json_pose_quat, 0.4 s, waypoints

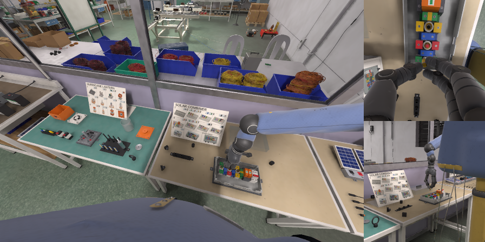R 487 -195 142, 2 -1 -100, -100 0 -2, 1, tips 0 -14 176, 15 11 178, -15 7 177. Base. Camera 132 12 902, 62 16 -77, 24 -97 0
{"arm": {"position": [0.487, -0.195, 0.142], "rotation": [0.006, -0.708, 0.706, -0.011], "gripper": 0.001, "thumb": [0.000, -0.014, 0.176], "index": [0.015, 0.011, 0.178], "middle": [-0.015, 0.007, 0.177]}, "base": [0.000, 0.000, 0.000]}

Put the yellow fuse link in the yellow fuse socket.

{"arm": {"position": [0.480, -0.278, 0.127], "rotation": [-0.003, -0.708, 0.706, -0.001], "thumb": [0.000, -0.011, 0.175], "index": [0.015, 0.007, 0.177], "middle": [-0.015, 0.008, 0.177]}}
